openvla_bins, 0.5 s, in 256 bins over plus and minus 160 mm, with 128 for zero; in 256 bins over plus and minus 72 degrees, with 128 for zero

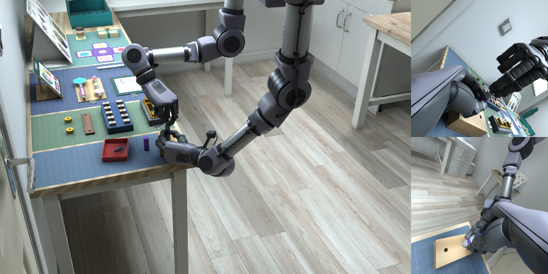R -122 -54 1466, 0 85 53, 83 30 -47, 7, tips 15 36 125, 21 58 126, 5 58 126, -11 40 66, -27 38 60. L -121 -11 1485, -34 -50 79, 94 -17 29, 10, tips 15 -34 124, 21 -59 126, 5 -59 125, -12 -43 55, -28 -40 51. Base. Camera 854, 1 -85 -53

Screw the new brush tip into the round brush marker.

130 129 128 128 170 154 0 129 137 124 127 124 126 128 124 125 128 128 126 128 128 126 128 128 128 128 128 128 0 128 128 128 128 128 128 128 128 128 128 128 128 128 128 128 128 128 128
